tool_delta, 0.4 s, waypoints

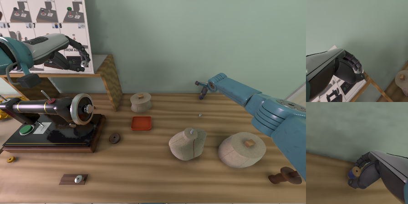R 338 509 557, -10 99 6, 50 0 87, 42, tips 15 18 124, 23 75 126, 7 76 125. L -235 172 350, 18 81 55, -26 58 -77, 21, tips 15 -28 125, 23 -65 126, 6 -63 125. Base. Head 0 46. Camera 539, 0 72 70, 100 0 0

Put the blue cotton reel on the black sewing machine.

R499500503500500500493t500505500i500494500m500494500 L500500500500500500498t500498500i500501500m500500500 B500500500
